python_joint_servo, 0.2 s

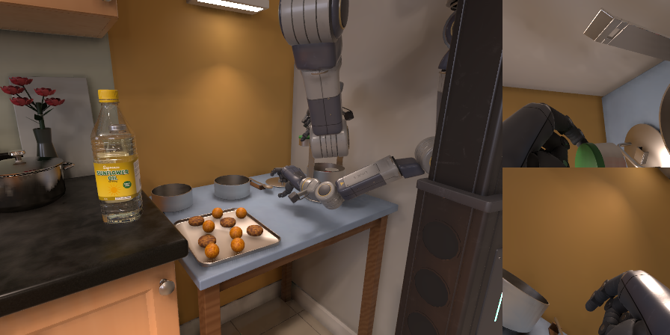R joints -20 10 -35 50 -119 -49 136, 508 68 72, 80 19 -57, 56 14 82, 46, tips 15 5 124, 15 88 126, 6 44 74, -10 40 66, -22 39 59. L joints -49 38 14 73 -30 -67 -21, 571 -83 229, 38 39 -84, -71 70 0, 31, tips 15 -15 124, 15 -76 125, 6 -45 63, -10 -43 56, -22 -42 51. Torso joints 697. Base. Camera -395 501 403, 91 -33 -26, -35 -94 0
right.servo_j([-0.344, 0.169, -0.617, 0.879, -2.084, -0.861, 2.374])
right.gripper.move(0.046)
right.move_thumb(0.015, 0.005, 0.124)
right.move_index(0.015, 0.088, 0.126)
right.move_middle(0.006, 0.044, 0.074)
right.move_ring(-0.010, 0.040, 0.066)
right.move_little(-0.022, 0.039, 0.059)
left.servo_j([-0.847, 0.668, 0.239, 1.274, -0.520, -1.163, -0.366])
left.gripper.move(0.031)
left.move_thumb(0.015, -0.015, 0.124)
left.move_index(0.015, -0.076, 0.125)
left.move_middle(0.006, -0.045, 0.063)
left.move_ring(-0.010, -0.043, 0.056)
left.move_little(-0.022, -0.042, 0.051)
torso.move(0.697)
base.move(0.000, 0.000, 0.000)

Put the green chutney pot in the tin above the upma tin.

right.move_middle(0.006, 0.043, 0.074)
right.move_little(-0.021, 0.039, 0.060)
left.servo_j([-0.910, 0.588, 0.214, 1.291, -0.530, -1.128, -0.296])
left.gripper.move(0.015)
left.move_thumb(0.016, -0.023, 0.123)
left.move_index(0.016, -0.068, 0.124)
left.move_middle(0.007, -0.045, 0.063)
left.move_little(-0.021, -0.041, 0.051)
